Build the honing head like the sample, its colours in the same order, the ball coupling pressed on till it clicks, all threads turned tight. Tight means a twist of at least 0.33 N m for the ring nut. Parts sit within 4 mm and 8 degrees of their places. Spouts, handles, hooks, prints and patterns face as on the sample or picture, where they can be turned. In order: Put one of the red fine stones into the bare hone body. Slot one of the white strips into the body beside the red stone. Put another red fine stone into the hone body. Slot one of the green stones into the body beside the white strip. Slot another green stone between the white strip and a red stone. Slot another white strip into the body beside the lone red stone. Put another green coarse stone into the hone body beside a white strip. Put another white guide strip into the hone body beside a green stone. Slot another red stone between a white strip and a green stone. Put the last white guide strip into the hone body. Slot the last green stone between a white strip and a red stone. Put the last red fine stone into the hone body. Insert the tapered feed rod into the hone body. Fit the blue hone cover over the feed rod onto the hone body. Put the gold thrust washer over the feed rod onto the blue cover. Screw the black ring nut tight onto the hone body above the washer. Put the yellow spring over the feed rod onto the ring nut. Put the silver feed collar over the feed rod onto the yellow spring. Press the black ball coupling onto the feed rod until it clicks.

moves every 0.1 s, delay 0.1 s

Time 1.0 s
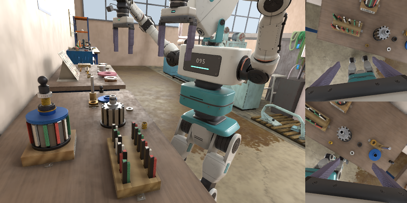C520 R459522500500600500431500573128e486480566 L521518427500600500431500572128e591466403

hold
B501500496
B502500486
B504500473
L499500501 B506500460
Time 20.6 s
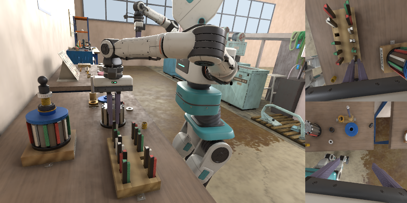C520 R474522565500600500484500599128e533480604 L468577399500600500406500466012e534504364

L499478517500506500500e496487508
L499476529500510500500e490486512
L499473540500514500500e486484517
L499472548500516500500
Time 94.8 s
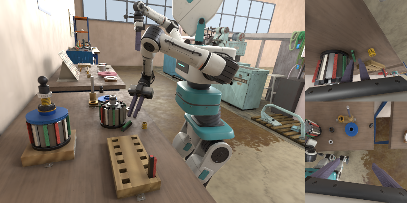C520 R474522565500600500484500599128e533480604 L479595449476566429595500468019e500502440

L497504497
L494508494500499500500
L494510494
L496511496500500500481e496511495
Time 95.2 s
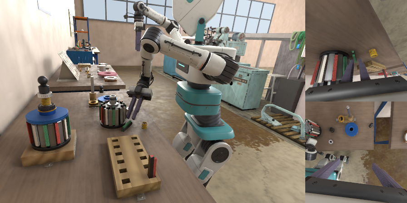C520 R474522565500600500484500599128e533480604 L477597448477566429595500469019e500503440

L498509498e495514493
L499507499e496512494
L500504500e498506497
hold
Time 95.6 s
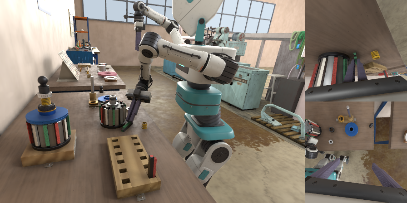C520 R474522565500600500484500599128e533480604 L476600447477566428595500469009e498508437

hold
L500504500501500500500
hold
hold
L501504500501500500510
L501504500501500500506
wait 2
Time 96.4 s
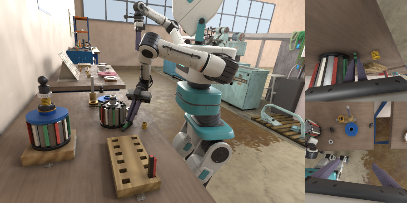C520 R474522565500600500484500599128e533480604 L476600447476565428595500469009e498508437

L500502499
hold
L500500500500500500485
hold
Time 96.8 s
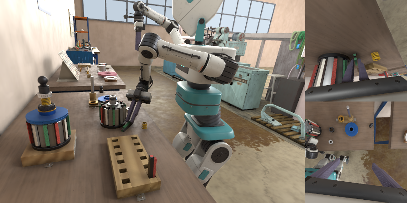C520 R474522565500600500484500599128e533480604 L476601447476566429595500469015e498509437

hold
hold
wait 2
L501493500
L503485499
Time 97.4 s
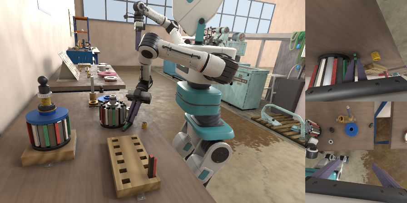C520 R474522565500600500484500599128e533480604 L476601447476566429595500469009e498509437

L506477497501500499500
L509472496504502498500
L515470493511505496500
L521471489518508493500
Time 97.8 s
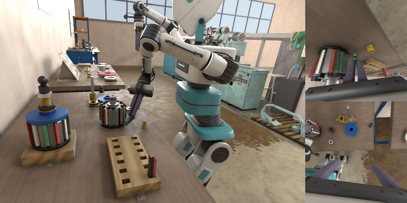C520 R474522565500600500484500599128e533480604 L479590445476571433594500466009e500501432

L523472482523512490500e537458423
L523473477526514487500e556458417
L518481474525514485500e559484412
L510491470522514485500
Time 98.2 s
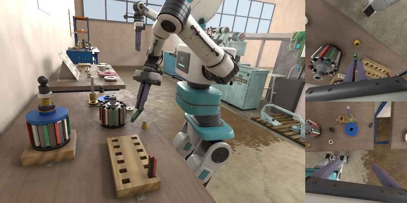C520 R474522565500600500484500599128e533480604 L489578437480592467586500449009e515484398

L505497464520515485500
L502500458520516483500
L501502453520518480500
L502502450519519479500e518526480
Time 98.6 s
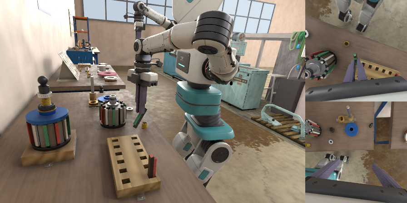C520 R474522565500600500484500599128e533480604 L491577420503600501571499430009e537496366

L502501449518519478500e500517494
L502499449516518477500e482515504
L503499452514517477500e469513512
L502499458510516480500
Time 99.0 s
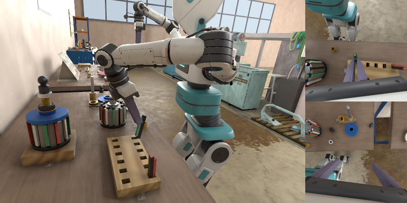C520 R474522565500600500484500599128e533480604 L491577398540589523550500413009e538507361

L502500467507513485500
L501506479504509490500
L501510489501505494500
L500510496
